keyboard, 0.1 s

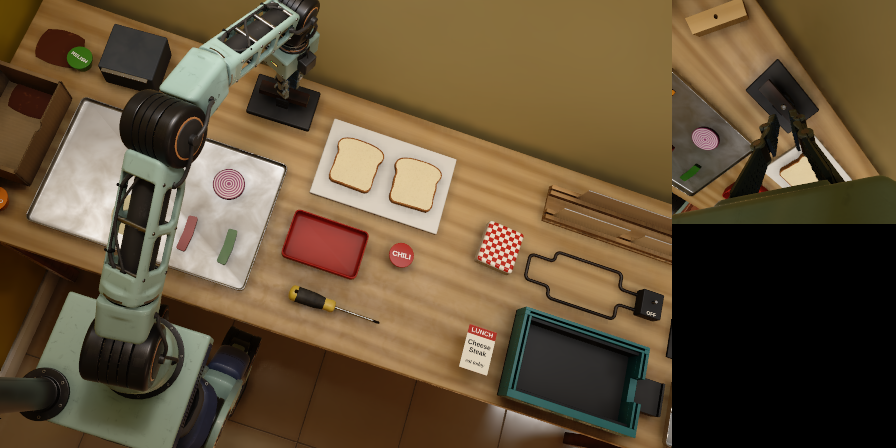R 37 1214 624, 0 100 0, 66 0 75, 20. Base. Camera 1327, 11 96 25, 99 -11 0

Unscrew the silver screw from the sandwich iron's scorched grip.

> a1 f2 w1
